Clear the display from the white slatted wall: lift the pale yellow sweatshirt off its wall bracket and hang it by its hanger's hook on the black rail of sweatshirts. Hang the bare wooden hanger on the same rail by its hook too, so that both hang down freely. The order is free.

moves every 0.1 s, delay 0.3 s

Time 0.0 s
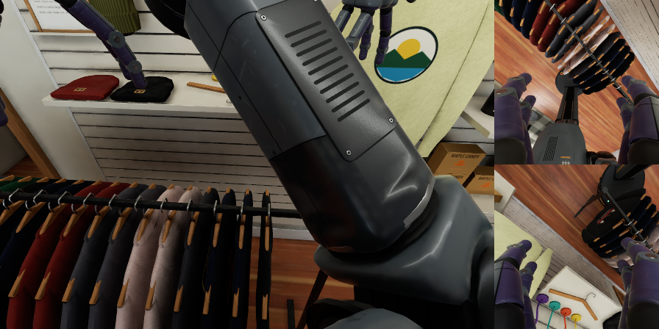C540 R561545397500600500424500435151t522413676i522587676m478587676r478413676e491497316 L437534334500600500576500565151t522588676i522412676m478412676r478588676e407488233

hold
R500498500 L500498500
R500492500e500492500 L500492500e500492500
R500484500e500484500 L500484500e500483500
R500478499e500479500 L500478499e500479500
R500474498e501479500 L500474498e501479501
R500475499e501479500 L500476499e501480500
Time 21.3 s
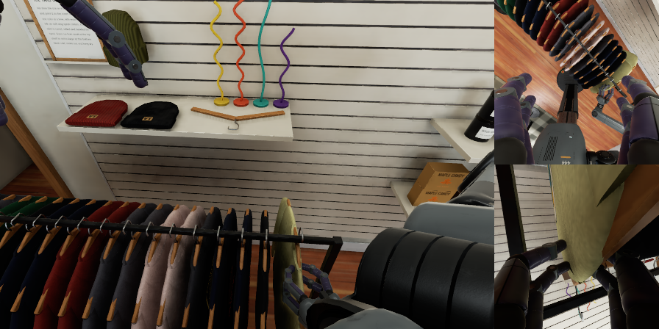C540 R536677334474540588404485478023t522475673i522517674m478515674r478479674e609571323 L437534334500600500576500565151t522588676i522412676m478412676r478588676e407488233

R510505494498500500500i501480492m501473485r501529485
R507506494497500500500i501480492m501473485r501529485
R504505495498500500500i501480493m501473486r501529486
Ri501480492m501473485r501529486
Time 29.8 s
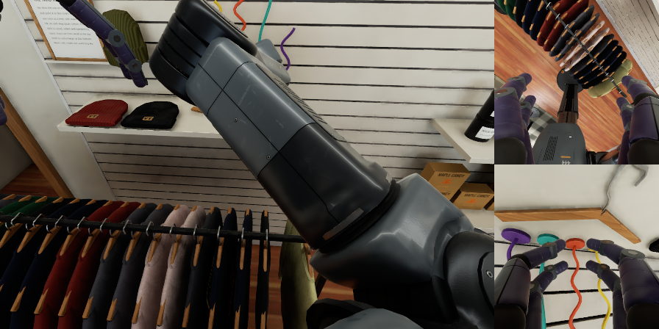C540 R500601476482573566403499475034t522473676i522527676m478526676r478474676e486522332 L437534334500600500576500565151t522588676i522412676m478412676r478588676e407488233

Re492511498
Re485523497
Re484529497
Re486531498
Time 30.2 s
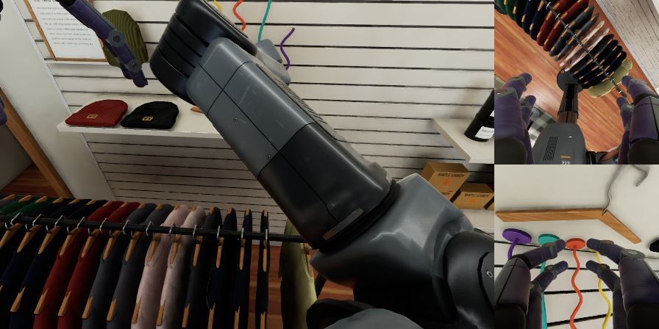C540 R500601476482573566403499475034t522473676i522527676m478526676r478474676e484524332 L437533334500600500576500565151t522588676i522412676m478412676r478588676e407488233

Re488531498
Re490531498
R501500500e493533500
Re495534500
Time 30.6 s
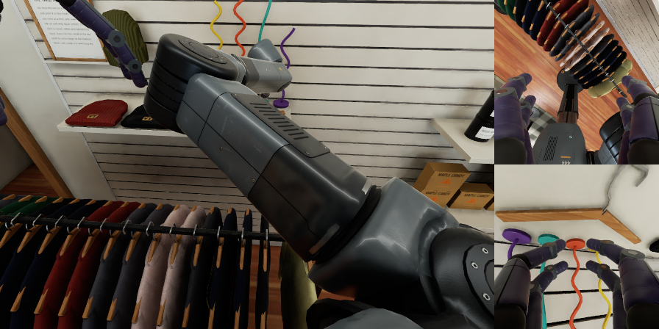C540 R500601476482573566403500475034t522473676i522527676m478526676r478474676e478537331 L437534334500600500576500565151t522588676i522412676m478412676r478588676e407488233

Re496533499
Re499533500 Le500499499
Re501532500
Re504533502
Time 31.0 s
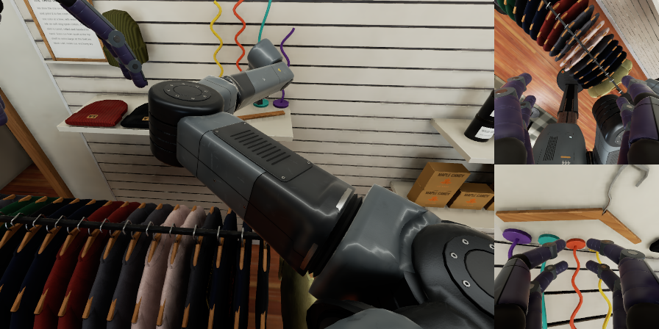C540 R500601476482573566403500475034t522473676i522527676m478526676r478474676e476548331 L437534334500600500576500565151t522588676i522412676m478412676r478588676e407488233

Re506533501
Re508532501
Re510531502
Re512531502
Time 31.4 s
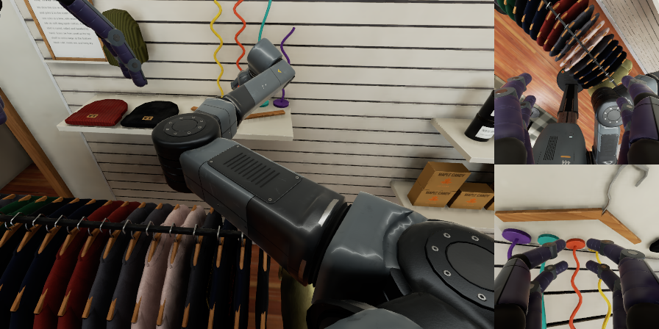C540 R500601476483573566403500475034t522473676i522527676m478526676r478474676e477566331 L437533334500600500576500565151t522588676i522412676m478412676r478588676e407488233

R500500500501500500500e514531503
R500500500e516529503
Re518527504
Re520525505
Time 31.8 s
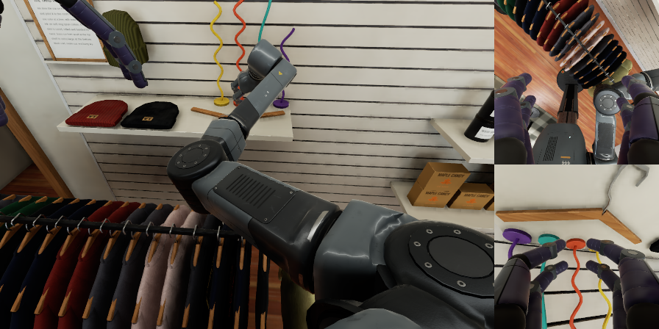C540 R500601476483573566403500475034t522473676i522527676m478526676r478474676e480576332 L437534334500600500576500565151t522588676i522412676m478412676r478588676e407488233

Re522525505
Re524523505
Re525521506
Re525518505
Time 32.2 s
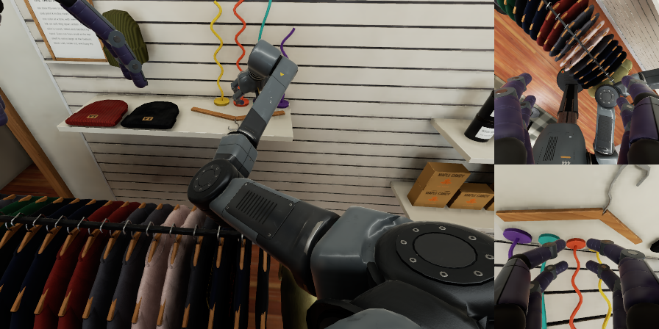C540 R500601476483573566403500475034t522473676i522527676m478526676r478474676e491591334 L437534334500600500576500565151t522588676i522412676m478412676r478588676e407488233

hold
hold
hold
hold
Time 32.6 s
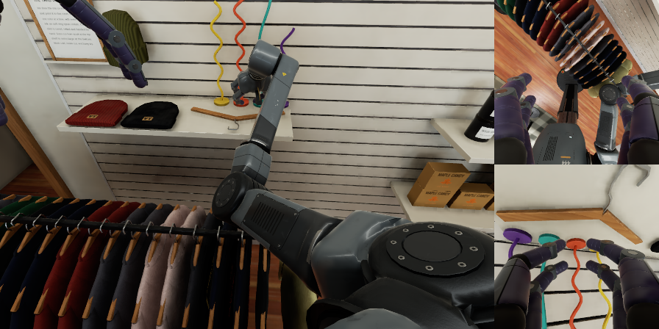C540 R500601476483573566403501475034t522473676i522527676m478526676r478474676e500598335 L437534334500600500576500565151t522588676i522412676m478412676r478588676e407488233

R501509508
R502518516e497490506
R502521519e494486506
R500520518500499500500e496486506
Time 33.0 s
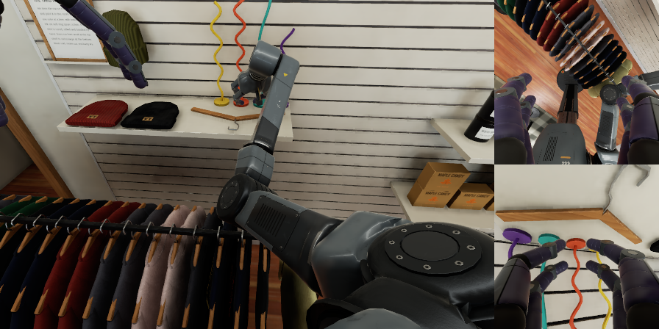C540 R500601476483573566403500475034t522473676i522527676m478526676r478474676e500598335 L437534334500600500576500565151t522588676i522412676m478412676r478588676e407488233

R501518513e496488504
R500515506e493491501
R499513501e493496498
R500511499e493498497
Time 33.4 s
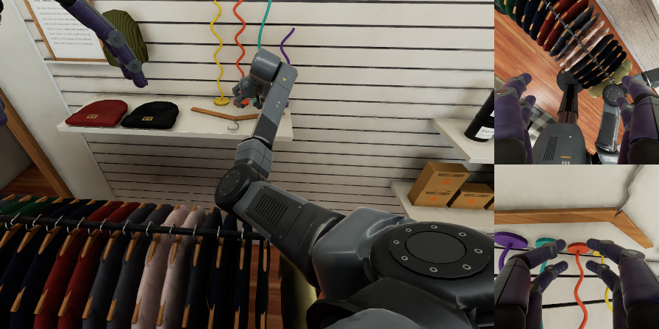C540 R501611485482573566404500474034t522473676i522527676m478526676r478474676e498592338 L437534334500600500576500565151t522588676i522412676m478412676r478588676e407488233

R500508495500503500500e490500493
R499507491500505500500e485501489
R498504486500507499500
R497503481500509499500
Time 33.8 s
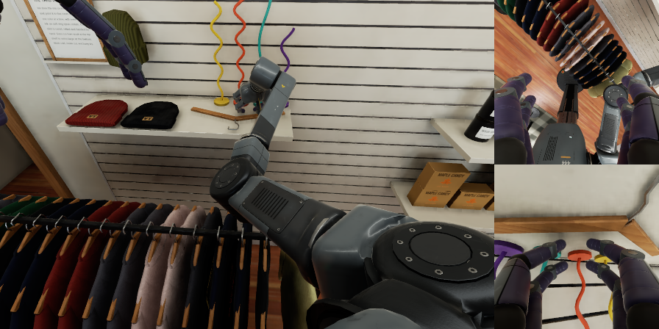C540 R501616486482573566404500474034t522473676i522527676m478526676r478474676e496590338 L437534334500600500576500565151t522588676i522412676m478412676r478588676e407488233

R495503478499510500500
R495503478499510500500i500501501
R495503480499510500500e488511480
R494503481499510500500e490511481
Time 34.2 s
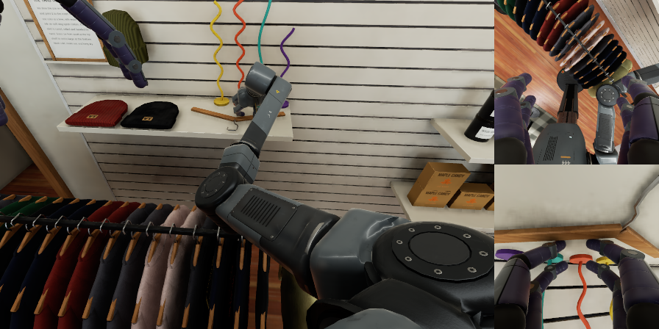C540 R500617479490572568401500486033t522473676i522526675m478526676r478474676e487593329 L437534334500600500576500565151t522588676i522412676m478412676r478588676e407488233

R493503481499510499500t501501501i500502501
R492503480499510499500
R491503480499510500500e492508482
R490503480499510500500e498514484
